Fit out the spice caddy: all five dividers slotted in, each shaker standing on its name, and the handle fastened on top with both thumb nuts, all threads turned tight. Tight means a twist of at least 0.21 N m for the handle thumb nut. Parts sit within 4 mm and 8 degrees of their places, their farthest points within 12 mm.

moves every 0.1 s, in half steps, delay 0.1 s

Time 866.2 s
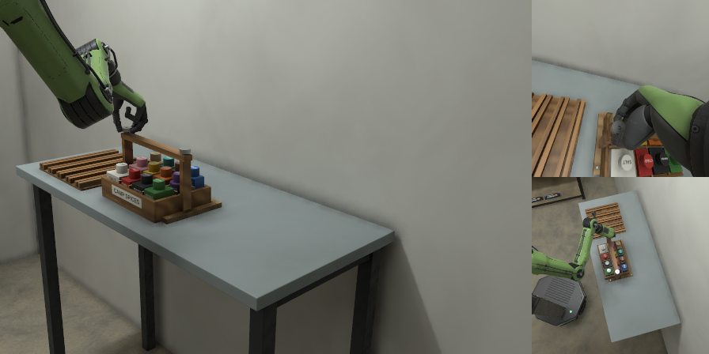C518 R409591631484598510595513530020t514527625i524562625m506561624r490542556e409557546

Rt500501500i500501500m500500501
R500500500502488497500t501499500i500502500m500502501
R497500501507448488500t501498499i500504500m500504500
R495500501505424480500t501498499i500505500m500505500
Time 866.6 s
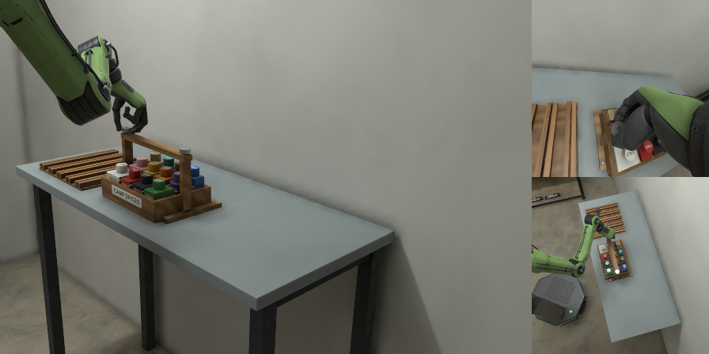C518 R410591631482598510597515518023t514524625i524563625m505562624r490542556e406557551

R493500505496416475500t500497499i500506500m500507500r500499502
R492500507490416469500t501498500m500505501r500499505
R490500506487416467500t501500500r500498506
R489500503485416461500t501509500i500497500m501496501r500499508
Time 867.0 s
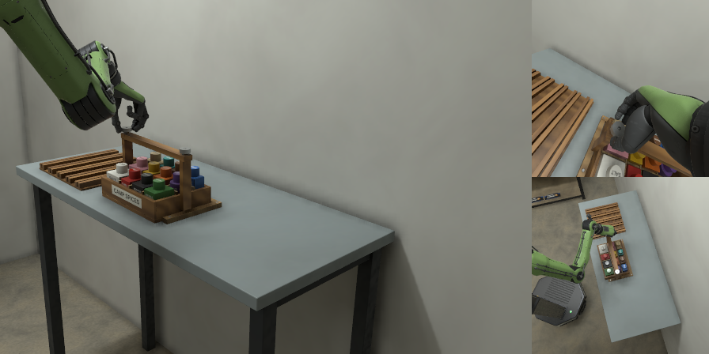C518 R409591632498600501572501569032t514522624i524569625m506569624r490541559e410557543

R488500500485414459500t501511501i500491501m501496501
R491502499490434466500t500505500i500494500
R496502500495470485500t500498500i500495500m500495500
R502502504502514508500t499505498i499499499m500498499
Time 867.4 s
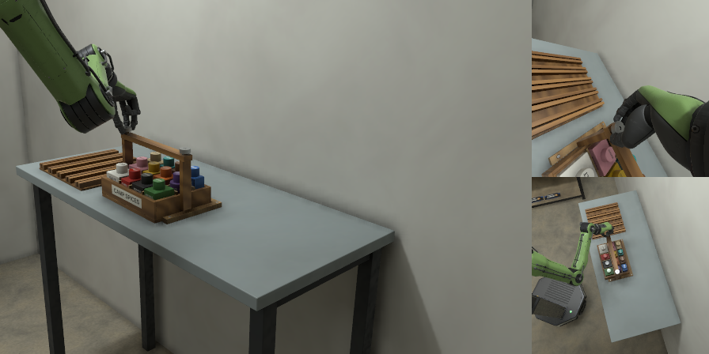C518 R408591632523597498528496596023t516527625i524563625m506565626r490540566e411558540

R508502502507554527500t500512497i499497499m500496498r500500498
R510500499513576538500t501520495i499494498m500495497r500500497
R509498496516584540500t503519495
R509500496516586537500r500500497
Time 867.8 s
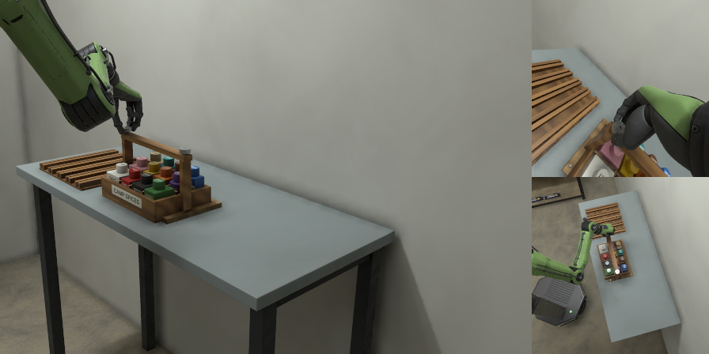C518 R409591632504600498562499579020t514528624i524562625m507564625r490540564e411557542

R508500498513588533500m499494498r500500497
R506500497504586528500i498493498
R505500499496586523500r500501497
R503500499493564517500t501509498i499497499m500498500r500500499
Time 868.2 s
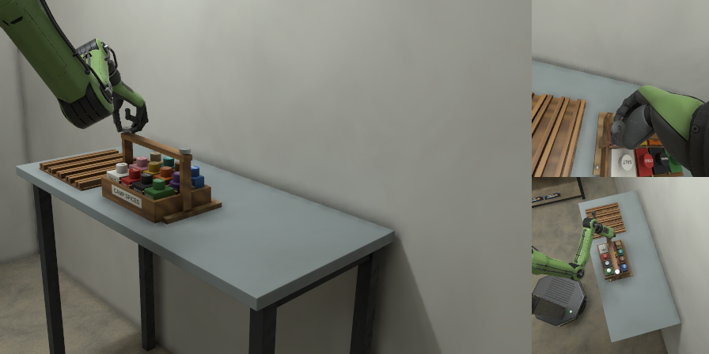C518 R409591631484598510595513530020t515528625i524562625m506563624r490540561e409557546

Rt500501500i501500500m501501500r500500501
R500500500502486497500t500499500i501502500m501502501
R497500501507448488500t501498499i500504500m501504500
R496500502505424480500t500498499i500505500m500505500r500500501
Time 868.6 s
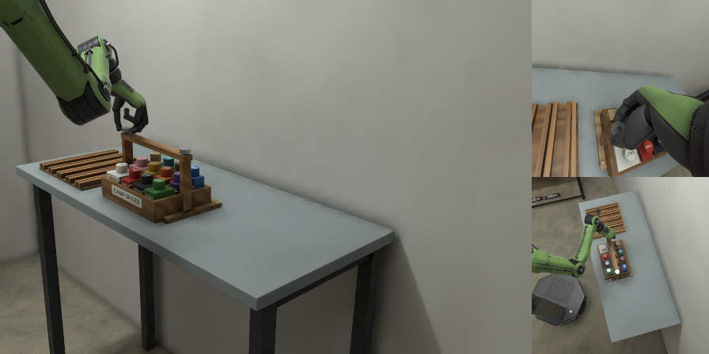C518 R410591631482598510597516518023t515525625i524563625m506564624r490540561e406557551

R494500503496416475500t500498499m500505500
R491500504490414469500t499498500i500503500m500502500
R490500506487414467500t500499500
R488500505485416461500t500506500i500496500m500494501r500500504
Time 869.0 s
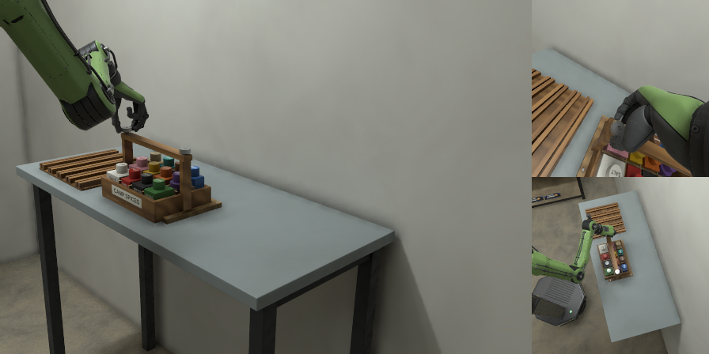C518 R409591632498600501572501570031t515522624i524567625m507569624r490540562e410557543

R489500503485416459500i500497500m500492501
R491502499489436468500i500496500m500497501
Rt500499500i500496501m500496501
R502502501502512508500m499500500
